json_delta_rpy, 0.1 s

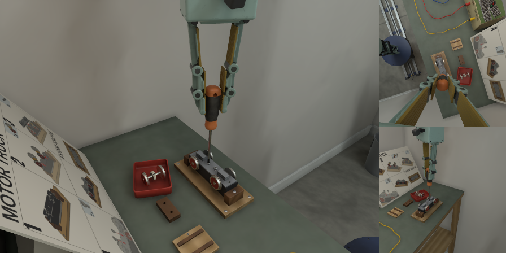R 656 -442 228, 0 1 -100, 90 -44 -1, 32. Camera 977 -64 477, -48 -69 -54, -82 57 0

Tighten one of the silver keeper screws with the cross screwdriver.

{"arm": {"position": {"x": 0.4, "y": 0.0, "z": 0.0}, "rotation": {"roll": -0.1, "pitch": 0.1, "yaw": -8.9}, "grip": 0.00}}
